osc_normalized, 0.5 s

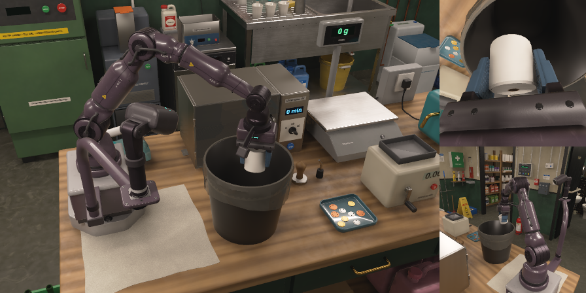R 396 -237 284, 5 6 -100, -86 51 -1, 54. Camera 27 -1066 937, 25 78 -57, 95 -30 1

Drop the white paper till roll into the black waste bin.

[0.063, 0.363, -0.443, -0.078, 0.049, -0.002, 0.06]
